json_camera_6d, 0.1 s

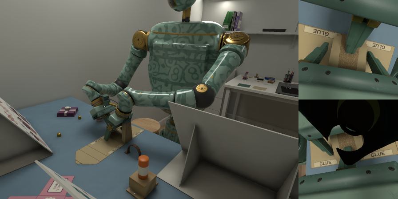R -172 135 828, 49 87 -4, -54 26 -80, 0. L -161 157 826, -36 78 51, 54 -27 80, 100. Base. Camera 454, 4 -94 -34
{"right": {"position": [-0.172, 0.135, 0.828], "rotation": [0.687, -0.410, -0.600, -0.540, 0.264, -0.799], "gripper": 0.000}, "left": {"position": [-0.161, 0.157, 0.826], "rotation": [-0.761, -0.559, 0.330, 0.542, -0.268, 0.796], "gripper": 0.100}, "base": [0.000, 0.000, 0.000]}

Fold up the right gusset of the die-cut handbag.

{"right": {"position": [-0.168, 0.148, 0.829], "rotation": [0.687, -0.409, -0.600, -0.542, 0.262, -0.799], "gripper": 0.000}, "left": {"position": [-0.161, 0.163, 0.827], "rotation": [-0.760, -0.559, 0.332, 0.544, -0.267, 0.795], "gripper": 0.100}, "base": [0.000, 0.000, 0.000]}
